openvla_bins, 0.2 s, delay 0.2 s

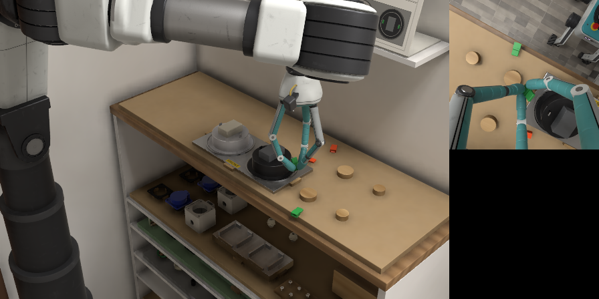R 149 31 1294, 2 88 47, -64 -35 69, 6, tips 0 -6 197, 12 3 199, -11 1 198. Base. Camera 1688, -2 -84 -55

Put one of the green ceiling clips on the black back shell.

123 120 142 158 109 141 0 128 128 128 128 128 128 128 128 128 128 128 128
